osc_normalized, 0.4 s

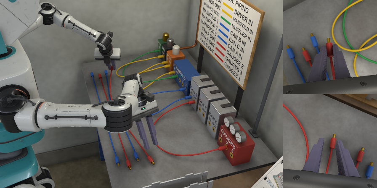R 483 -324 926, 1 -52 -85, -100 -3 1, 29. L 597 269 927, 30 40 -86, 82 -57 2, 15. Base. Camera 34 -1025 1815, 40 69 -61, 86 -50 0

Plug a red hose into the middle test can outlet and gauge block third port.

[-0.065, -0.078, -0.074, 0.006, -0.005, -0.087, 0.55, 0.000, 0.000, 0.000, 0.000, 0.000, 0.000, 0.99, 0.000, 0.000, 0.000]
